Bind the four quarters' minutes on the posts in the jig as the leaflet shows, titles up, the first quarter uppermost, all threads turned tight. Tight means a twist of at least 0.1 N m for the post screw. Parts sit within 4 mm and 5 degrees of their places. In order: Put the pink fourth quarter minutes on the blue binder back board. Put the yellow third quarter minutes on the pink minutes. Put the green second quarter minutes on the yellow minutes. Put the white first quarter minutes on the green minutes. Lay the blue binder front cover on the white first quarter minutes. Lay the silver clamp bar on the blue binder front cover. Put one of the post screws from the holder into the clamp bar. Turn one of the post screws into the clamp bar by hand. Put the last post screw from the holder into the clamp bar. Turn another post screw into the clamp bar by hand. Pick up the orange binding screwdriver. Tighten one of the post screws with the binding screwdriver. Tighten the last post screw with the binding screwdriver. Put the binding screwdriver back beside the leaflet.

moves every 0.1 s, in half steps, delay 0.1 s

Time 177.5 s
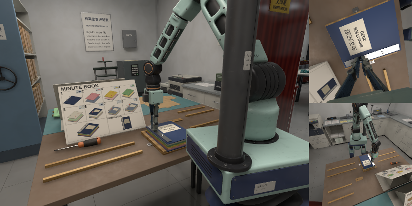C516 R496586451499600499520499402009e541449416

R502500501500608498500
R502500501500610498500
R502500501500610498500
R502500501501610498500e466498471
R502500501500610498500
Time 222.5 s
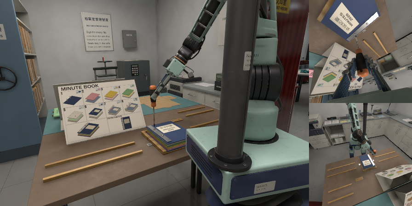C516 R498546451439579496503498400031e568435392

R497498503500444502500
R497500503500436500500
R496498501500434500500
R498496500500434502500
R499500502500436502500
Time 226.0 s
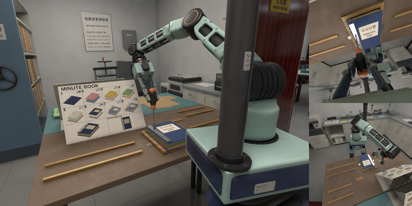C516 R495550453528577442590499543031e542474441

hold
hold
R500500502500504500500
R502502501500518500500
R502504501500532500500
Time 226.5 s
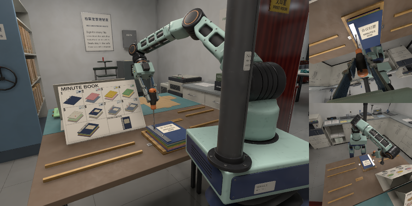C516 R495550453526577442592499540031e542474441

R504504501500536500500
R504504499502536500500
R500504500501536498500
R500506502500536498500
R504504501500536500500
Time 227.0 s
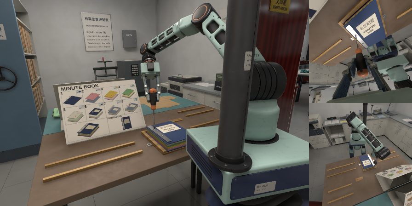C516 R496550454503577436600499504031e552469440

R504504501500538500500
R504504499502538500500
R501504498501538498500
R501506498501538498500
R506506501500538500500
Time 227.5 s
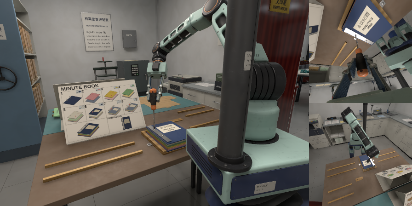C516 R497550453483577439596499473031e561463437

R506506501500538500500
R502506501500538498500
R500504498501538496500
R503504497501538498500
R503506497501538498500
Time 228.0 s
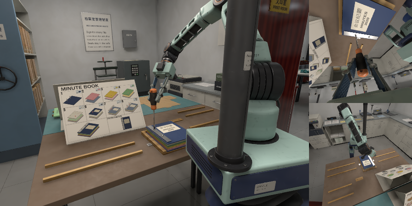C516 R498550453461577449580500439031e570454427

R504506499500538498500
R502506500499538496500
R502506500499540496500
R501506498499540496500
R505506497500540498500
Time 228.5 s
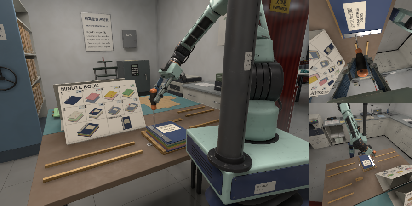C516 R498550452447576463557500418031e574448419

R501504498499540496500
R501506498499538496500
R501506496499538496500
R501504496499538496500
R501506496499528496500
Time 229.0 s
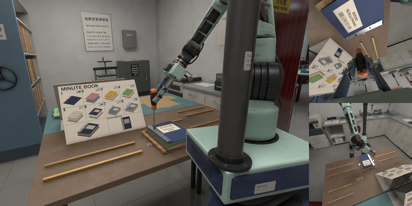C516 R499550452438576483526500404031e575441407

R503506495500520498500
R502506500498516499500
R500504500497516497500
R500500500500500500500
R500500500
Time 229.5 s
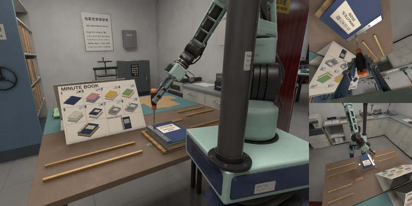C516 R499550451436576491514500401032e574437400

hold
hold
hold
hold
R498502500500508500500
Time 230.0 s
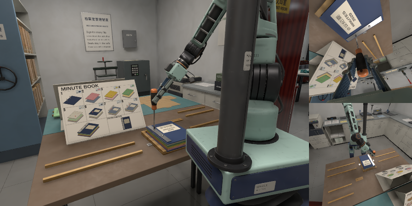C516 R499550451436576490515500401031e574438400

R498504499500522500500
R501506496500532502500
R501506496500538500500
R501506498498530499500
hold
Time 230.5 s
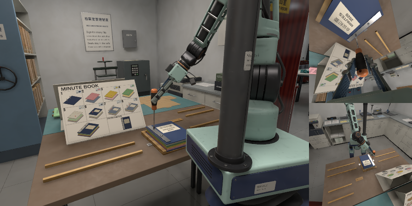C516 R499550450435576504496502400032e572435394

R502506500498510499500
hold
hold
R500504500498504499500
R499504502498498499500
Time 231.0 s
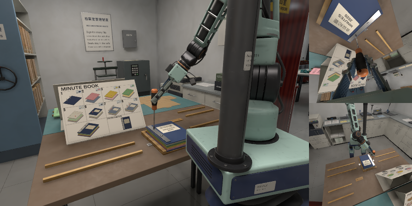C516 R499550450435576505494501400032e571435391

R499502502498492499500
R502498501498488500500
R502492500500490500500
R500482498
R500476500500498500500
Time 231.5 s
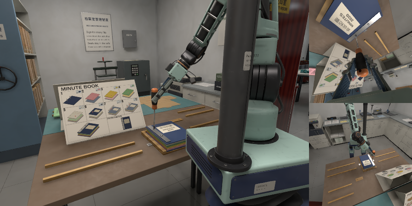C516 R499549451435576500501500400032e572435394

R500484502
hold
hold
hold
R477496497497522486500
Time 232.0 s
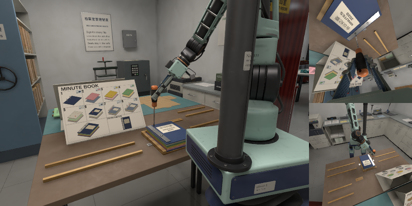C516 R499547451435576499501500400032e571435392

R458494495494544475500
R449500491491550471500
R454508494488546476500
R459514499485542481500e471502509
R458518495486542483500e466506520
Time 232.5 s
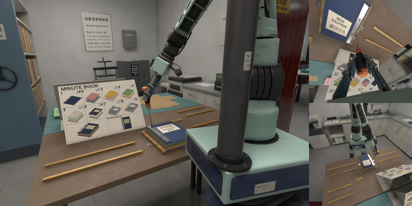C516 R489547450455588513465495406032e563433384

R455522494483546481500e460510532
R455524494483546481500
R454530496479550480500
R447534494477554479500
R445536492475556479500
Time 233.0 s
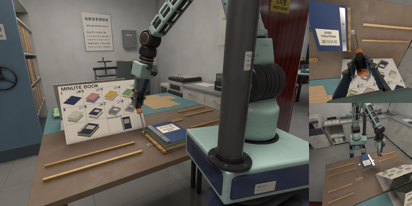C516 R476554449477597511428491431032e551436394

R442536491473556482500
R442536491472556486500
R442534489473554490500
R444534490470554495500
R446534490469556499500
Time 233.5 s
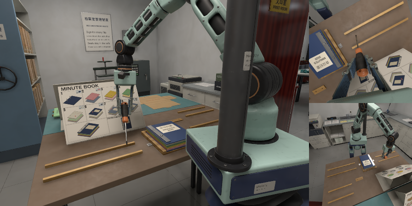C516 R460564446493599491403492479032e530449409

R443536493467556501500
R439534492468554503500
R439536492467554508500
R440534491468556512500
R441534493468556514500
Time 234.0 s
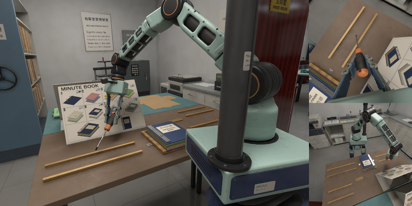C516 R443575444477591466408492539032e520467423

R442534491471556515500
R441536493471556515500
R441540493471556517500
R441554493472556521500
R446556496478550521500
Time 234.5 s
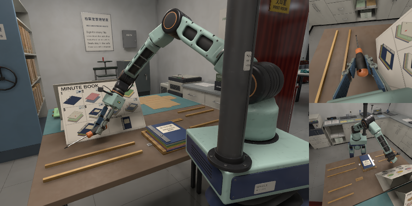C516 R428585442449577461437497578032e521475431

R456554498484544520500
R471540499491532514500
R488520501498514509500
R498504500
hold
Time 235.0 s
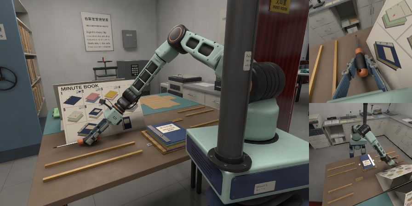C516 R420596441430565471461500592032e527488442

hold
hold
R500498500500500498500
R500500500
R500506500500500500500
R500510500
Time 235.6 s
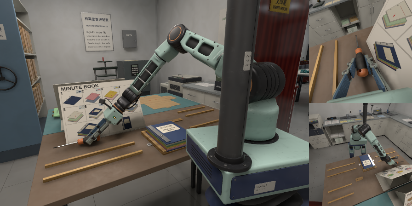C516 R420595441431566471461500592032e527487442

R500510500
R500510500
R500510500
R500510500
R500510500
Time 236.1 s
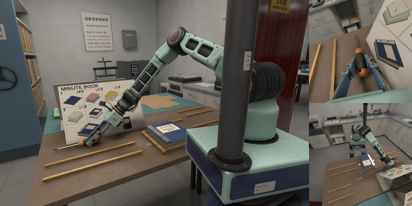C516 R420598441430566471461500592032e527490443

R500500500
hold
hold
hold
hold
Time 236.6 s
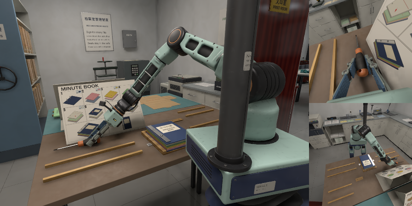C516 R420598441430566471461500592032e527489443

hold
hold
R502500500500500500513
hold
R500500500
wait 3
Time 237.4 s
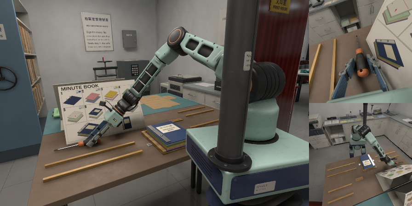C516 R420598441430566471461500592046e527489443

R500474500
R501450498500500500524
R507440486
R514440474
R522436462
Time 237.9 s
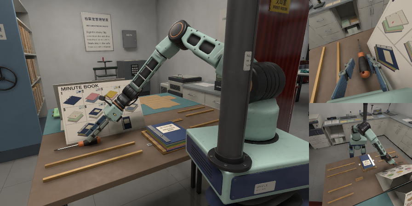C516 R420589440430566471462499592051e528482440

R527434450
R530434444
R527440447
R515464468
R506488488
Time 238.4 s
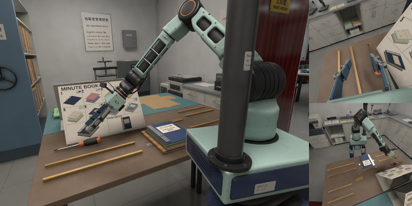C516 R428571426430566472462499592070e538464432

hold
hold
hold
hold
hold
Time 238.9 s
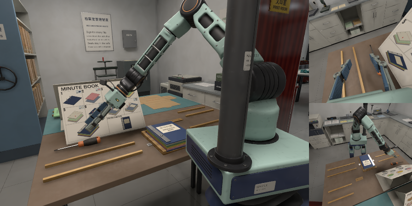C516 R428570426430566471462500592070e538464432

hold
hold
hold
hold
hold
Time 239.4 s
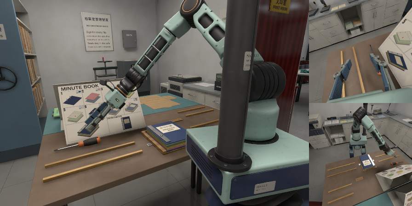C516 R428570426430566471461500592070e538464432

done
